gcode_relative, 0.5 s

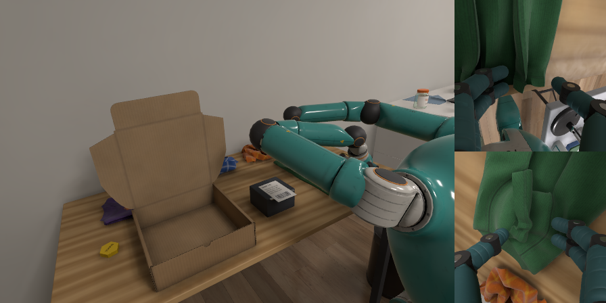R 612 -29 856, 17 -31 -94, -45 82 -35, 52, tips 0 -35 146, 12 34 147, -12 34 147. L 318 -80 837, -2 -42 -91, -3 -91 42, 53, tips 0 35 145, 12 -34 147, -12 -35 147. Base. Camera -165 726 1362, 82 -42 -39, -49 -87 -9

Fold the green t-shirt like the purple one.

T1 G91 G1 X-1.8 Y3.3 Z11.5 A0.0 B0.0 C0.0 S53.0
T2 G91 G1 X-0.2 Y4.4 Z12.4 A0.0 B0.0 C0.0 S52.5
